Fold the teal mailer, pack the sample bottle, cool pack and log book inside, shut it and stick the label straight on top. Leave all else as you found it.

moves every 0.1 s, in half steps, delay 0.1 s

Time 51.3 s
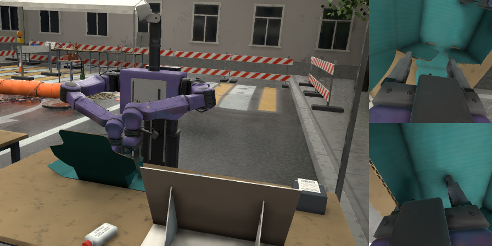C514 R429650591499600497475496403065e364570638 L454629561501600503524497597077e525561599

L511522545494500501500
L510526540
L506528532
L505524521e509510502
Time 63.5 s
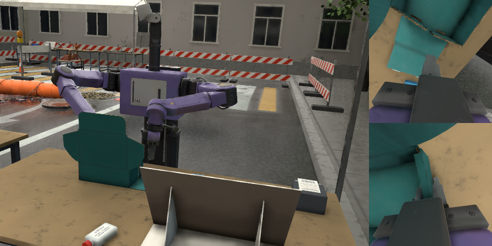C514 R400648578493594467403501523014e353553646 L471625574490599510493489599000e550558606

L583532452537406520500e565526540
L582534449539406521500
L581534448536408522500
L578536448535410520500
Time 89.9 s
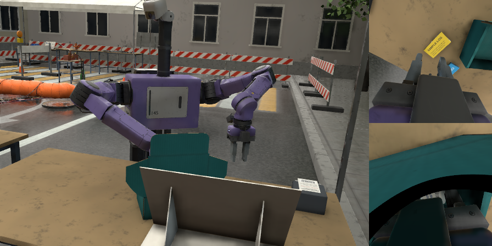C514 R485649517500600500403500477052e414553537 L558609541500600500402500479036e591536616

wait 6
R501500498
hold
hold
hold
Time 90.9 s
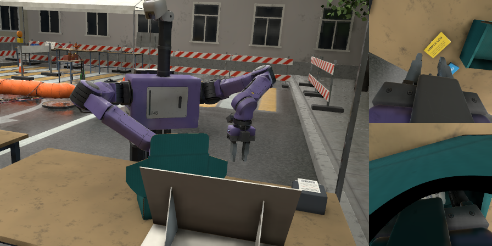C514 R485649517500600500403500477067e414553537 L558609541500600500402500479036e591535616

R500454500 L463514537500510500540
R500410500e483454510 L427528576500520500540e512498521
R500374500e477438515 L399540604500530500540e513498522
R492374501e471444519 L395540609500530500514e508500513
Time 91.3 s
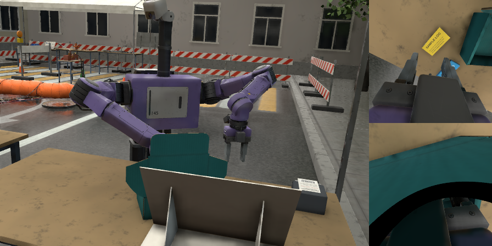C514 R485642516501600500403501477067e413549538 L553611546500600500401500484068e592535618

R451398496e439456525 L393540608500530500500e500498500
R402428488e402474532 L395542606502530501500e493498490
R366448483e376492543 L393542605502530501500e484496478
R353454484502500501500e372504552 L398538601502530501500e475496467
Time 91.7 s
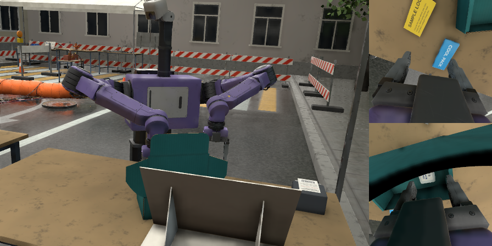C514 R478623516501600499403500477067e402541542 L534619565500600500400500503082e592535619

R353454487e376514560 L431526571500520500500e480498473
R356454486e384522566 L467512535e491500486
R357454485e392534572 Le498502496
R365458485 L501500498502500501500
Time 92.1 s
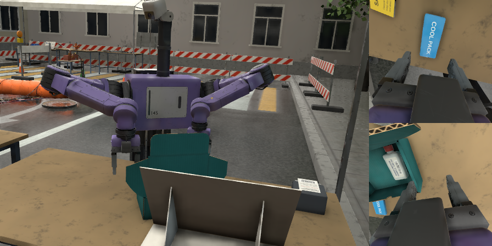C514 R452615514501600500403501477067e380543553 L520624579501600500401501517082e589534614

R404470492
R451486496
hold
hold
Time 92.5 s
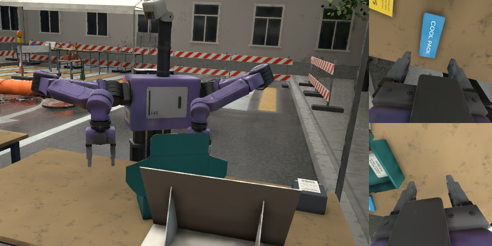C514 R434609512501600500403501477067e367549563 L520624579500600500401500517082e589534614

hold
L500528490
L499556482
L501578478
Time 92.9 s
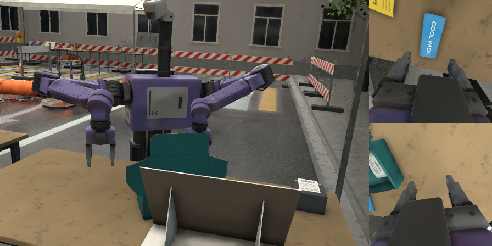C514 R434609512500600500403500477067e367548562 L521624579500600500401500517082e588535613

L503578480e490544466
L502578487e497550470
L501576496
L500566500
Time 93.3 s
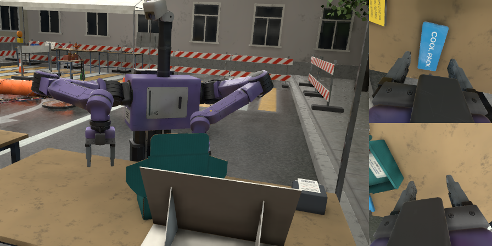C514 R434609511500600500403500477067e367548562 L521639575500600501401500517082e586542607

L499552502
L500530500
hold
hold
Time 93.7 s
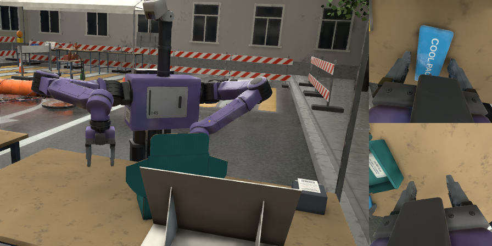C514 R434609512500600500403500477067e367548562 L521648575500600501401500517082e585548603

hold
L500500500500500500470
L500500500
hold
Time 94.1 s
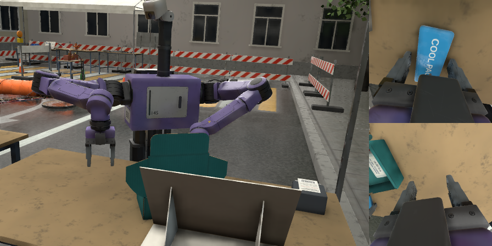C514 R434609512500600500403500477067e367548562 L521649575500600500401500517065e585548603

hold
hold
L500500500500500500493
L500500500500500500504
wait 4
L500476500
L500452500e511476518
L500432500
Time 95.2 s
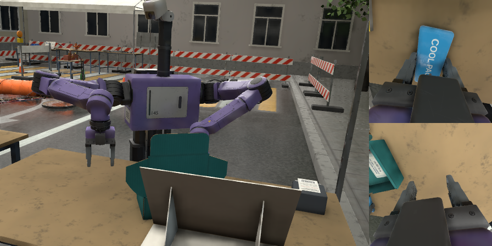C514 R434609511500600500403500477067e367548562 L521647575500600500401500517058e585548603

L498426499
L497418488500494500500
L493412475500486500500e494452518
L492426467500484500500e490462510
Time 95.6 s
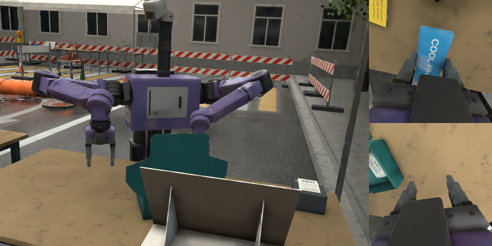C514 R434609512500600500403500477067e367548562 L521634574500600500401500515058e586540607

L488448462500486500500e485478497
L485466447500486500500e474488481
L480474426500484500500e465496467
L475482405500480500500e452502454
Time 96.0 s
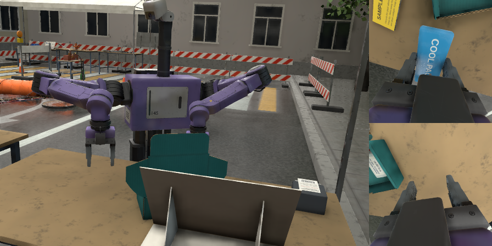C514 R434609512500600500403500477067e367548562 L518624566500600500400500505058e584535608

L472490390500478500500e443512446
L467496379499476502500e432520440
L466498374497474500500e425524440
L466498371497474500500e418530442
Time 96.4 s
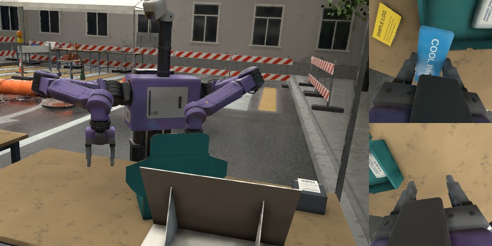C514 R434609512500600500403500477067e367548562 L513622546500600501400500491058e574537598

L467500379497476500500e417534447
L477500416497482500500e442528465
hold
R500500503 L500498490
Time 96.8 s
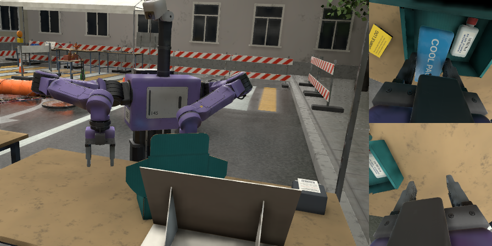C514 R434609511500600500403500477067e367548562 L508622527500600501403500478058e560542589

hold
L502498501
L500502500
L499508494500494500500
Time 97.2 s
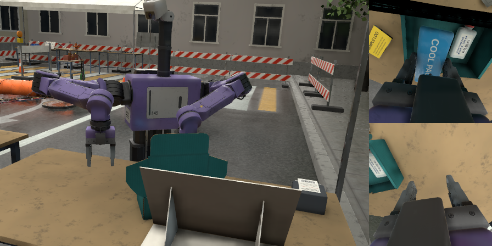C514 R434609512500600500403500477067e367548562 L508622527500600500403500477058e559543589

L498518489500488500500
L501552488500488500500
L503586490
L503612492e486562482
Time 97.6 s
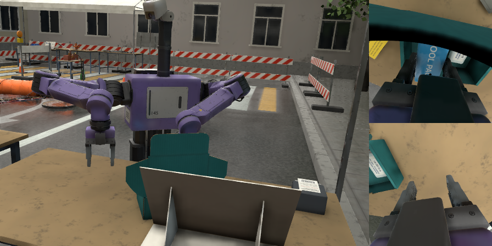C514 R434609512500600500403500477067e367548562 L508626525500600500404500472058e558544588

L503612492e487570483
L501590496
L500560500
L502530501
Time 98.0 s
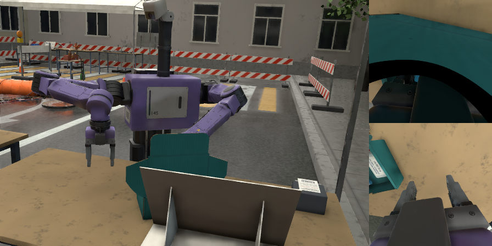C514 R434609512500600500403500477067e367548563 L508646524500600500404500471058e555556585

L499512502500500500515
L500502500
hold
hold
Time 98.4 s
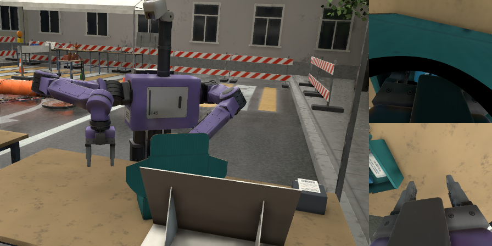C514 R434609512500600500403500477067e367548563 L508649524500600500404500471073e554558584

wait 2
L500456500
L500410500e515450511
L500374500e518432516
L507378508500504500509e523436519
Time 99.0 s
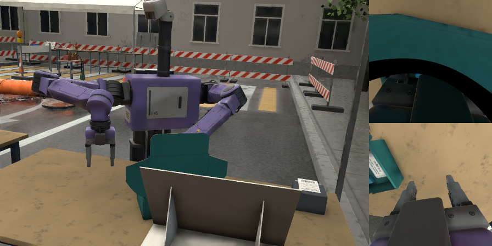C514 R434609512500600500403500477067e367548562 L508642524500600500404500471073e555554585

L540414527500518500500e552446531
L580456549501534498500e586464546
L609486568503546500500e609480561
L620494573502548501500e614492571
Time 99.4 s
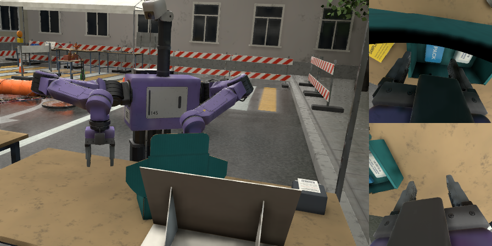C514 R433609512500600500403500477067e367548563 L511626526500600499403500477082e564544590

L620496576502550501500e612500580
L619496575501550498500e605506587
L618496576501550498500e596512593
L611498572501548498500e581516592
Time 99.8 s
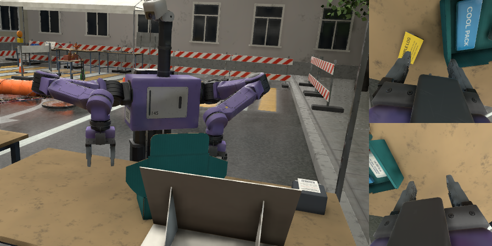C514 R434609512500600500403500477067e367548563 L532624539499600499400499507082e584543604

L578500550503534500500
L538500526
hold
L500502500501500498500
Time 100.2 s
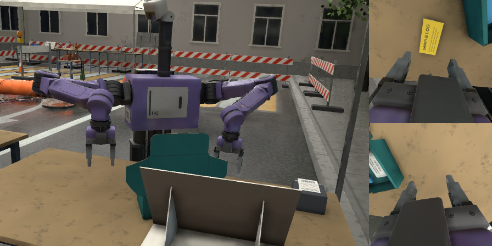C514 R434609512500600500403500477067e367548563 L550624550499600500405499532082e595545617

hold
hold
L502500501
hold
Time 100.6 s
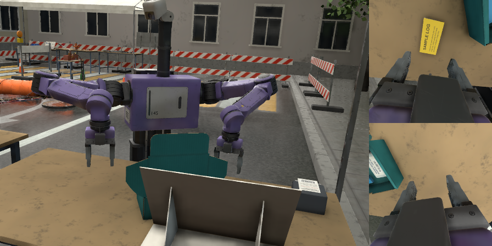C514 R434609512500600500403500477067e367548563 L550624550500600500405500532082e595545617

L499514494
L496542485500502500500
L497568480
L497580480500502500500e490542470
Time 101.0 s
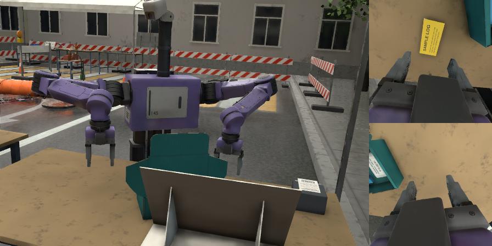C514 R434609512500600500403500477067e367548563 L550626549500600500406500533082e595546615

L499580484e494544478
L499580492
L500572497
L500562500
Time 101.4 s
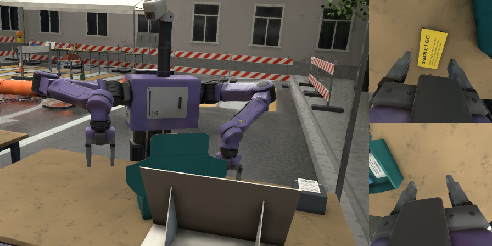C514 R434609512500600500403500477067e367549563 L549641546500600501406500534082e593553610

L500542500
hold
hold
hold
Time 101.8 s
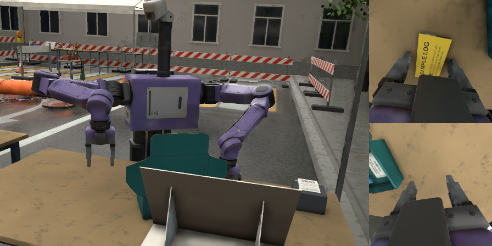C514 R434609512500600500403500477067e367549563 L549650546500600501406500534082e591557608

L500500500500500500470
L500500500
hold
hold
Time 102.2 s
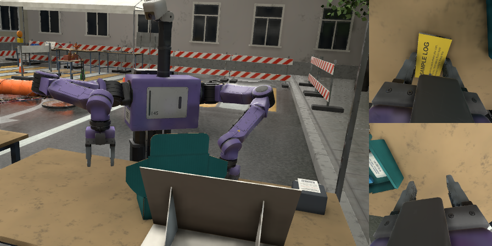C514 R434609512500600500403500477067e367549563 L549650546500600500406500534057e591557608

hold
L500500500500500500493
L500500500500500500504
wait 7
L502476501e507490510
L502450501e509480514
L500430500
L496428499500498500500
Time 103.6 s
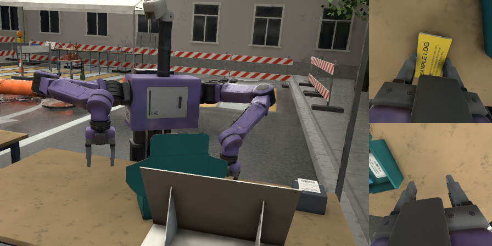C514 R434609512500600500403500477067e367548563 L550645546500600500406500534057e592556609

L482418491500488500500
L467410484500474500500e482452491
L451420476500470500500
L441440472500470500500
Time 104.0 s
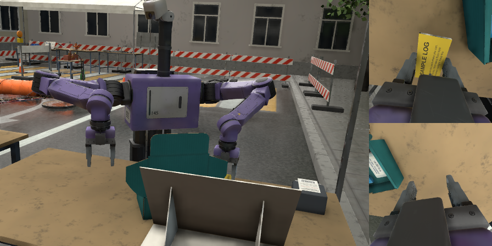C514 R434609512500600500403500477067e367548562 L546630544500600500403500524057e591548610

L427460464500468500500
L412474455500464500500e431480442
L391486445500458500500e414490432
L377494437500456500500e397500427
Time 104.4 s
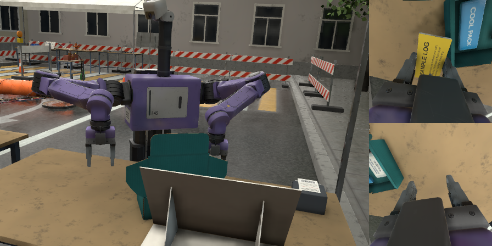C514 R434609512500600500403500477067e367548562 L532623538500600500400500504057e582542603

L370498434499452502500e382502428
L373500436499454502500e381508440
L410500456497466500500e416508463
L455500480e457504484
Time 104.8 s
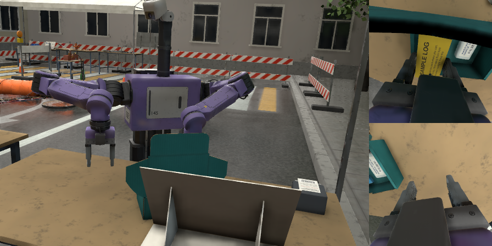C514 R434609512500600500403500477067e367548562 L510622526500600501403501475057e562542590

hold
L504500501499500502500
hold
L501506498
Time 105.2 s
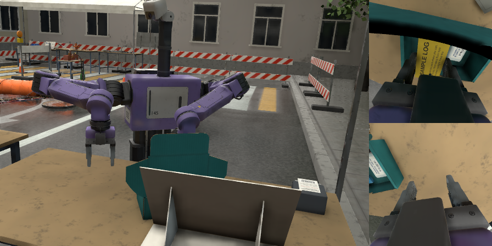C514 R434609512500600500403500477067e367548563 L507622525500600500404500471057e556543588

L500538497
L502574497
L505602496e492556484
L504604495e491560486
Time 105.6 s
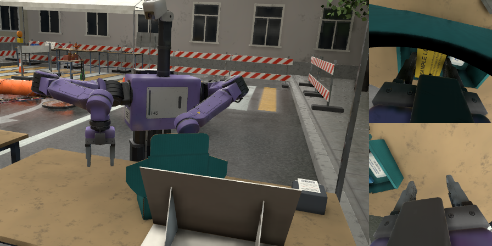C514 R434609512500600500403500477067e367548563 L507630524500600500404500471057e556546587

L502584497e494556488
L501556498e495534494
L500528500
L500512500500500500516
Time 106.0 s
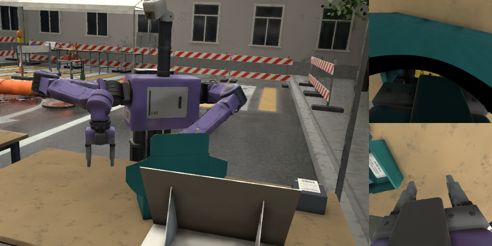C514 R434609512500600500403500477067e367548563 L507644524500600500404500471057e555555585

hold
hold
hold
hold
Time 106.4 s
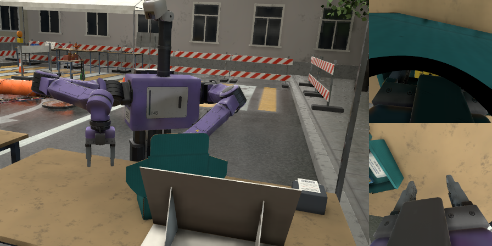C514 R434609512500600500403500477067e367548563 L507645524500600501404500471073e554556584

hold
L500460500
L500424500
L500394500e514440515
L508396506e520448517
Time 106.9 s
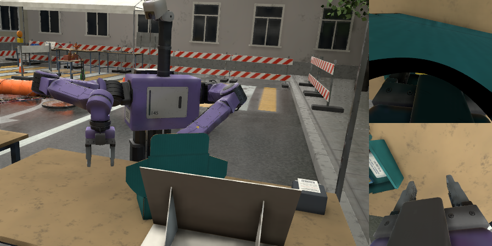C514 R434609512500600500403500477067e367548562 L507639523500600500404500471073e555552585

L549412521e552448531
L596434535e585448550
L629450548e606456565
L640454553e608466577
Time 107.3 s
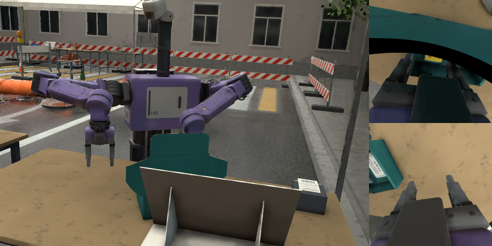C514 R433609512500600500403500477067e367548563 L511624525500600500404500471073e563542590

L640454556e603474583
L639454555e594478589
L639456555e586484593
L631458552e572492588
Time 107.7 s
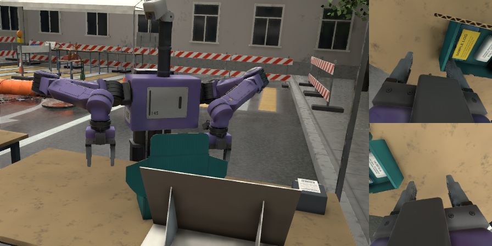C514 R434609512500600500403500477067e367548563 L539614536500600499404500471073e582537605

L592472538
L546488519
hold
hold
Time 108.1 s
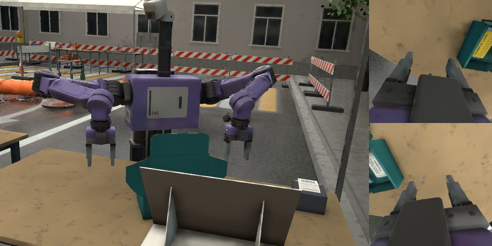C514 R434609512500600500403500477067e367548563 L556609543500600500404499471073e592536617

L500500500
L502500501 B500500499
B496500489
B489500472
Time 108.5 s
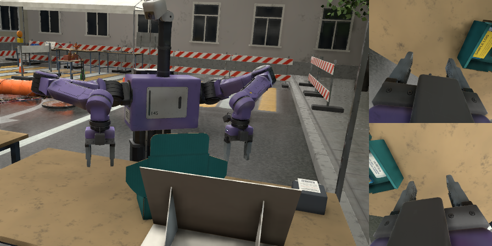C514 R434609512500600500403500477067e367548563 L557609543500600500404500471073e591535617

R494500501 L494498501 B483501456
B480501454
B482500461
B488500477
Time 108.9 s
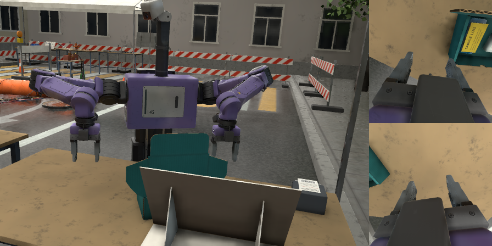C514 R415609523500600500401500489067e356548582 L541609539500600501401500483073e585535608

L510504497
R509502494 L509506494
hold
hold
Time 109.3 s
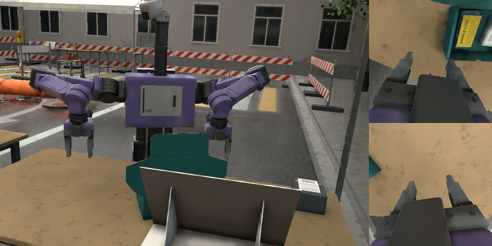C514 R410609529500600500400500493067e352548589 L536609540500600500401500487073e582535607

hold
hold
hold
hold
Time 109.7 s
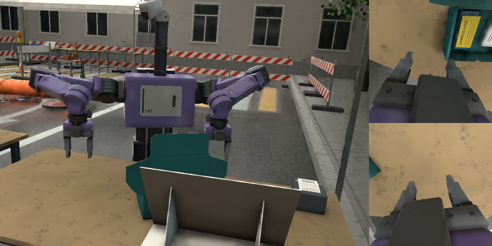C514 R410609528500600500400500493067e352548589 L536609539500600500401500487073e582535606

hold
hold
hold
hold
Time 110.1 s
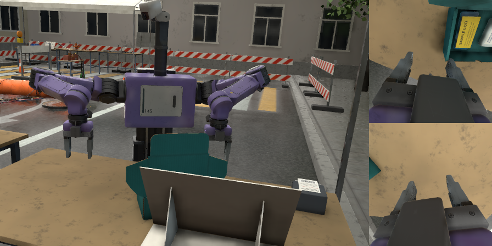C514 R410609528500600500400500493067e352548589 L536609539500600500401500487073e582535606

R533488475498466496469 L513496479485530511463
R568476451495434494500 L523492462467560521500
R595466431493408492500 L532488449456580530500
R604466430493404492500e571474428 L538488448452584532500e563574553
